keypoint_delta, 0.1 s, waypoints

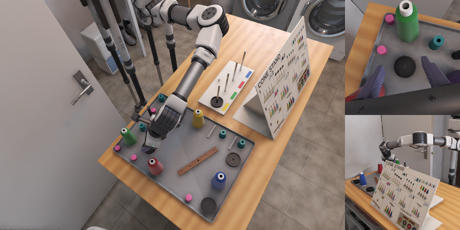R -185 733 315, -50 86 5, 10 0 100, 69. Base. Camera 820, -9 86 50, 99 11 0

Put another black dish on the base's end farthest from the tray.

R497518498498500501501501501 B500500500
